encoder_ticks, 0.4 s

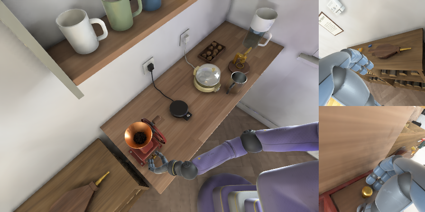R joints 27 15 -31 72 -24 -47 -43, 606 -289 48, 58 -77 -28, 62 63 -46, 36, tips 16 13 106, 26 65 106, 7 65 106. L joints 72 -4 -50 84 24 -108 54, 528 -27 354, 0 0 -100, -100 0 0, 83, tips 17 11 104, 26 -92 107, 7 -92 107. Torso joints 512. Camera 537 -139 857, 4 -48 -88, -100 2 -5
2353,2213,1695,2870,1774,1516,1557,36,16,13,106,26,65,106,7,65,106,2872,2000,1480,3001,2324,814,2660,83,17,11,104,26,-92,107,7,-92,107,512

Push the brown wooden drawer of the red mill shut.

2313,2233,1655,2997,1775,1397,1469,43,16,11,106,26,69,107,7,71,107,2871,2001,1480,3006,2324,811,2662,83,17,11,104,26,-92,107,7,-92,107,512
